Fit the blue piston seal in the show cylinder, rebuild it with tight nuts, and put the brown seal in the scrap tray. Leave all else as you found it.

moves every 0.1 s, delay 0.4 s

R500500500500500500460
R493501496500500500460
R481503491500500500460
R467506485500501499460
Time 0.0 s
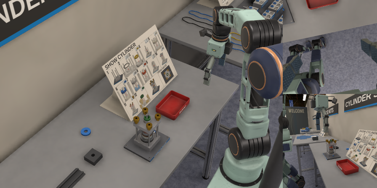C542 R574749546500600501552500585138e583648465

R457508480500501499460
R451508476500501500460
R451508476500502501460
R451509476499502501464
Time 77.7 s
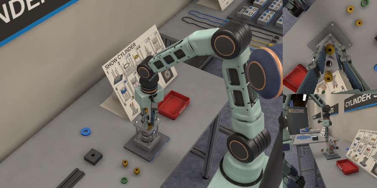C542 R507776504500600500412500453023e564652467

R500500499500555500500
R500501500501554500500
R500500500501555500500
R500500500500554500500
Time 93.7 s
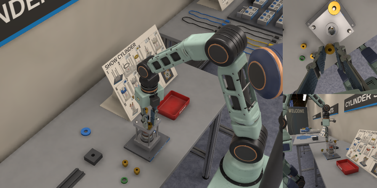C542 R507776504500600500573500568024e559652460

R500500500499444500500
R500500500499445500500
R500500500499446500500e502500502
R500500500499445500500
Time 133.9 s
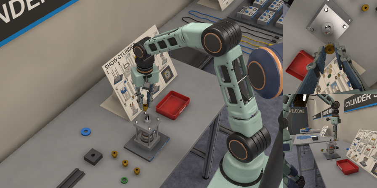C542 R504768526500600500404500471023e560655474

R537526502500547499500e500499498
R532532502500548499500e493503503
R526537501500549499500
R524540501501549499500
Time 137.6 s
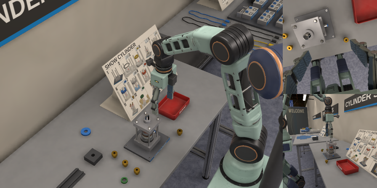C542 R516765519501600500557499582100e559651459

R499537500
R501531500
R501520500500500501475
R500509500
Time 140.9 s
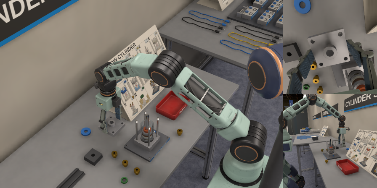C542 R464803525501600500557500582083e517687474

R500509500
hold
hold
R501505500
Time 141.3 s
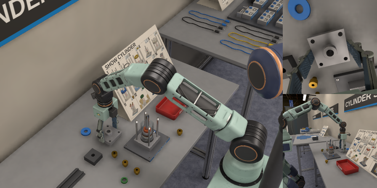C542 R462813526500600500557500582083e513694477

R501502500500500500517
R501501500
R501500500
hold
R500498500
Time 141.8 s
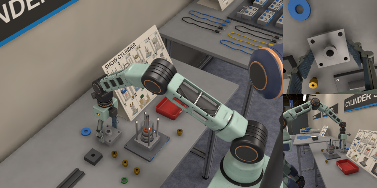C542 R462813526500600500557500582083e514694477

R500491500
R500481500500500500469
R501472499
R503467499
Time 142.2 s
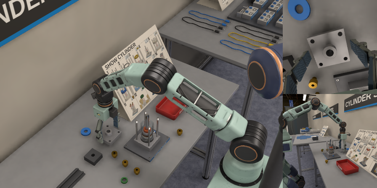C542 R462813526500600500557500582100e514693477

R509463498
R514460497e516474488
R520457495e519471486
R523455495
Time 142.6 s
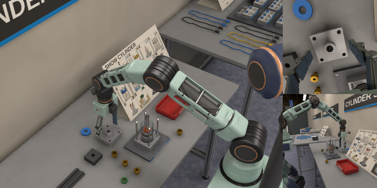C542 R462804526499600500557500582080e517687475

R527453494
R531456493
R536463491
R542470491
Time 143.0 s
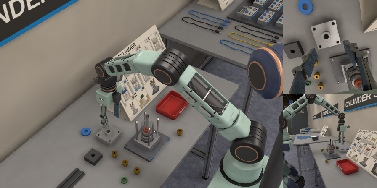C542 R469786524499600500557500582069e526674469

R547480490
R548489489
R541502491
R531514493
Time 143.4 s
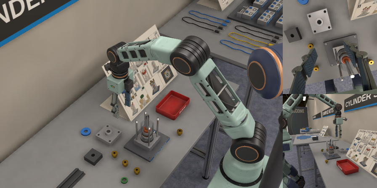C542 R484769520499600501557500582069e541660463

R517528496
R505538499
R500542500
R500540500
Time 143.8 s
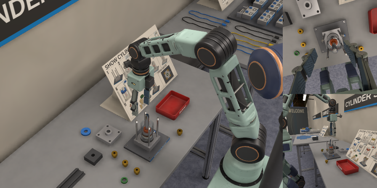C542 R503766516499600500557500582069e554653459

R500530500
R500519500500500500478
R500509500
R500503500
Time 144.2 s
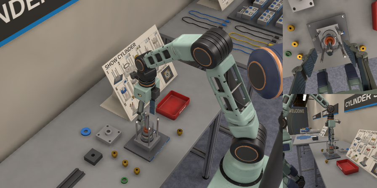C542 R505782515500600500557500582069e546658464

hold
hold
R500488500
R500476500
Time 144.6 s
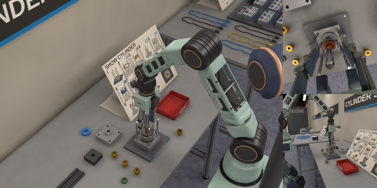C542 R505790515500600500557500582055e543660465

R500464500501500500490
R500458500
R500456500
R499455500
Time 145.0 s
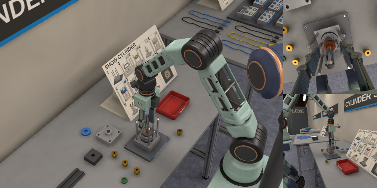C542 R505788515500600500557500582055e544659465

R500455500
R499458500
R496461498
R493469493
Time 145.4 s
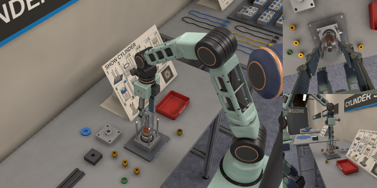C542 R505771515500600501557499582054e553654460

R483489483
R473509474
R467523470
R468531468e476508493
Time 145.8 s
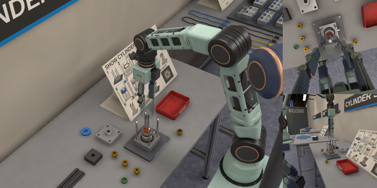C542 R504751514500600501557499582054e562650456

R470534470
R470536470
R471536471
R471535471
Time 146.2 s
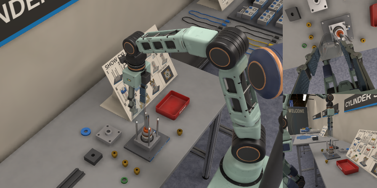C542 R493755503501600501557499582054e554652454

R471535471
R471536471
R472536472
R474536474
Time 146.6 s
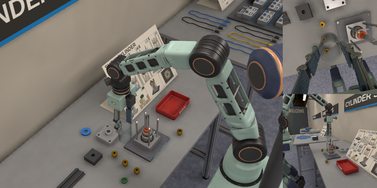C542 R480771491501600501557499582054e542658451

R481534481
R488530488
R495523494
R498517498
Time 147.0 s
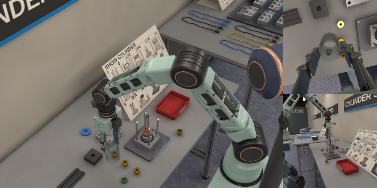C542 R469785479501600500557499582054e532665449

R500508501500500501500
hold
hold
hold
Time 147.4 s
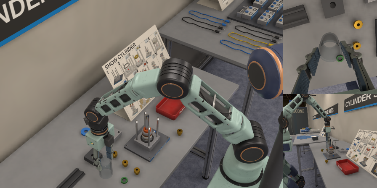C542 R462799473501600500557499582054e522673448

hold
R500500500500500500515
hold
hold
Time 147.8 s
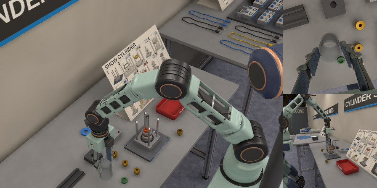C542 R462800473500600500557500582054e523673448

hold
R500498500
R500491500
R501482501500500500488
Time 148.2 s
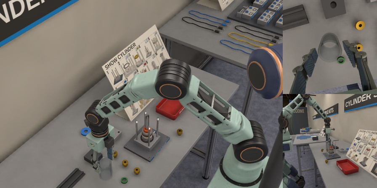C542 R462800474500600500557500582070e523673448

R503475503
R506472506
R514471514
R522473522
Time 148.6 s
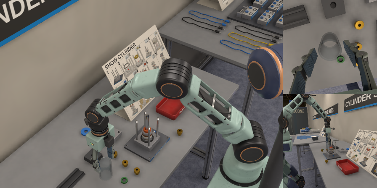C542 R462797473500600500557500582070e523672448

R528475529e523483506
R532476532
R533476532
R534476534
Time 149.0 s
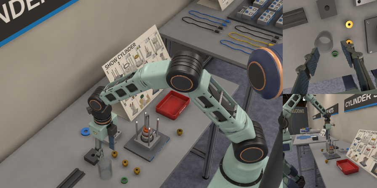C542 R467785478500600500557500582058e530666449

R533477534
R534479534
R534482533
R534486533
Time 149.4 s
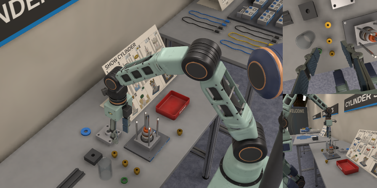C542 R483773493499600500557500582058e544657453

R531494531
R526505526
R515519516
R506531507
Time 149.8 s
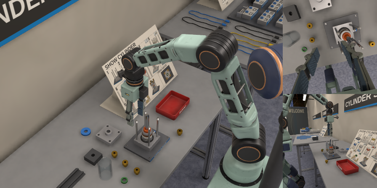C542 R496766506499600500557500582058e552653456

R501542501
R501548499
R500544499
R500538500e478514510
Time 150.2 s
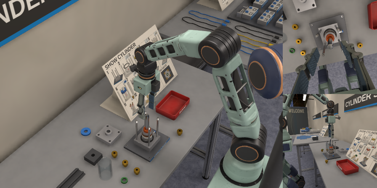C542 R505771515499600500557500582058e554653460

R500527500e484511507
R500519500500500500477
R500509500
R500503500
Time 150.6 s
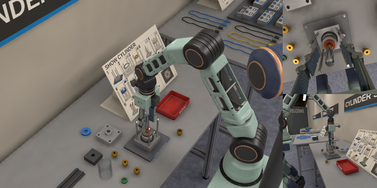C542 R505790515500600500557500582058e544659465

hold
hold
hold
hold
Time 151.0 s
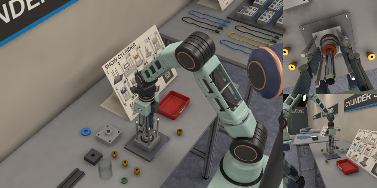C542 R505797515500600500557500582044e539663468

hold
R500488500
R500476500
R500469500
R500465500500500500500
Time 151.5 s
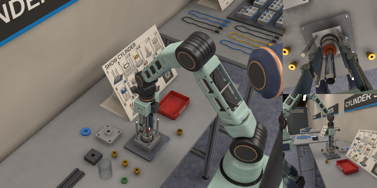C542 R505797515500600500557500582043e539663468

R500463500
R500464500
R499464500
R501466501
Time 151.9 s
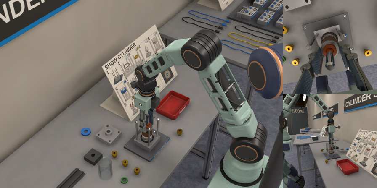C542 R505788515500600500557500582043e544659465

R508473505500501500500
R516481511500503500500
R526497518500505500500
R534513523500507500500
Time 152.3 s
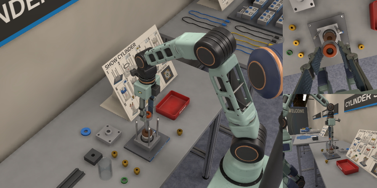C542 R505772515500600500557500582043e552654460

R537525523500509500500
R536531522500511499500
R533534521500512499500
R530535520500512500500
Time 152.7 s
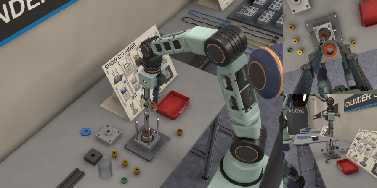C542 R512764520500600501560500580043e558652460

R531537519501513500500
R531537519501513500500e486515524
R531537519501512500500
R530536519501511500500
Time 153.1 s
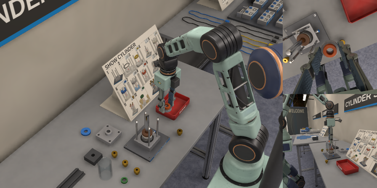C542 R529779530500600499574500568043e554656470

R529537517500509500500
R525537515500507500500
R518534511501506500500
R510528506501504500500
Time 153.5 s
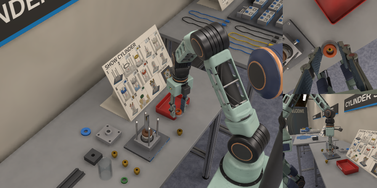C542 R540793538500600500584500554043e550661478

R504521502
R501515500
R500507499
hold
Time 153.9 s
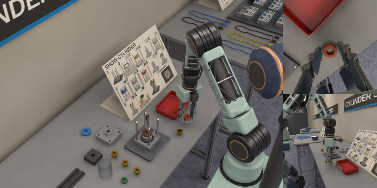C542 R551811545500600500590500543043e549671495

R500501500
hold
R500501500500500500515
hold
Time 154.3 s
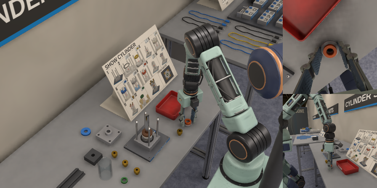C542 R552816545500600501590500543043e548673497

hold
hold
R500498500
R500491500
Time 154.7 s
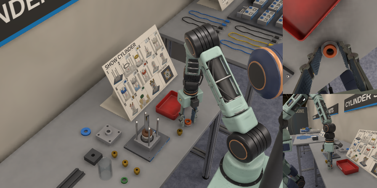C542 R552816545500600500590500543050e548673497

R500481500
R500473500
R498468500500499500500
R493467496500498500500
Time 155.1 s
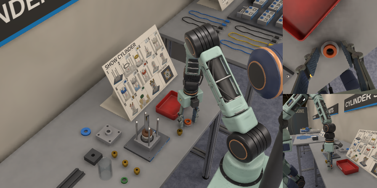C542 R552816545500600500590500543058e548673497

R486468492500496500500
R478467487500493499500
R472466483499491499500
R467465479499489500500
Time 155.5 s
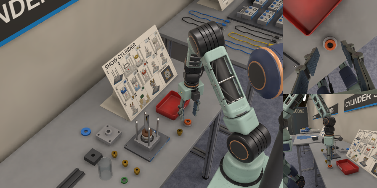C542 R551803545500600501590500543058e550667490

R467467479500488500500
R466468480500487500500
R466468480499487500500
R466468479499487500500
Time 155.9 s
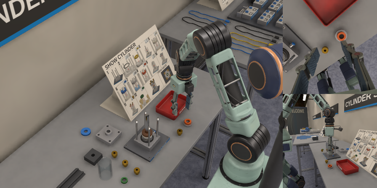C542 R539787537500600500583500555058e553658474

R465469478499487500500
R463476476499489500500
R461485475500491500500
R465498478500492500500
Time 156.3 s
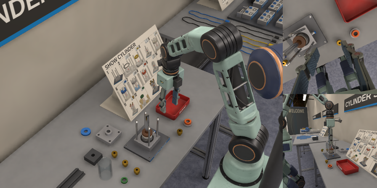C542 R524772528500600501570500571058e558653464

R474511483499494500500
R485525492e481508501
R495535498
R500544500500500501500
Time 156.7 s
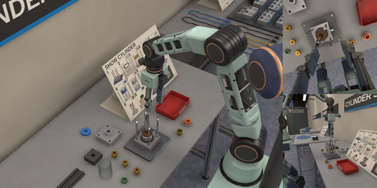C542 R510765518500600501560499580058e558652460

R501548500
R501546500
R501539500
R501528500
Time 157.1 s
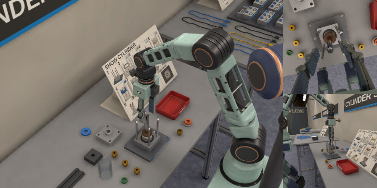C542 R505777515500600500557500582058e550655461

R500518499500500500479
R501509500
R500503500
hold
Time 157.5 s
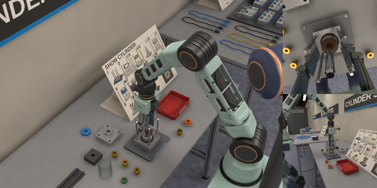C542 R505797515500600500557500582058e539663467

hold
hold
R500500500500499501490
R500498500
